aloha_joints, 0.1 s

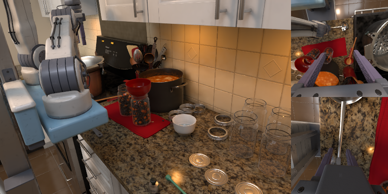R joints -67 61 99 0 20 -23, 450 218 41, 0 0 -100, 100 -1 0, 36. L joints 28 -8 120 0 68 -28, 523 313 428, 0 0 -100, 0 100 0, 80. Torso joints 927. Camera 141 -808 600, 51 76 -41, 81 -58 -8
[0.485, -0.135, 2.090, 0.000, 1.187, -0.486, 1.00, -1.172, 1.063, 1.729, 0.003, 0.351, -0.393, 0.45, 0.927]

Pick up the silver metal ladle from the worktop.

[0.485, -0.135, 2.090, 0.000, 1.187, -0.486, 1.00, -1.172, 1.128, 1.695, 0.004, 0.318, -0.390, 0.45, 0.927]
